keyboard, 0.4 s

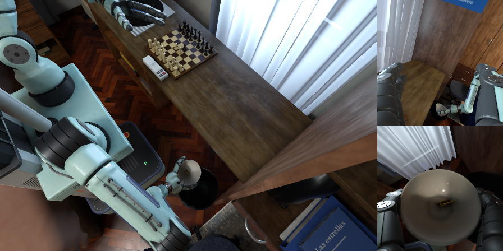R -12 1153 216, 56 63 54, 33 43 -84, 145, tips 0 -85 178, 15 83 179, -15 82 179. L -162 506 645, 80 7 -59, -51 -42 -75, 152, tips 0 92 177, 15 -91 178, -15 -91 178. Camera 1628, -1 91 41, 100 1 0

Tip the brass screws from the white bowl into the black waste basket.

R> d1 f4 s1 i1 e1 j2 x15 thumb 0 -1 0 index 0 -2 0
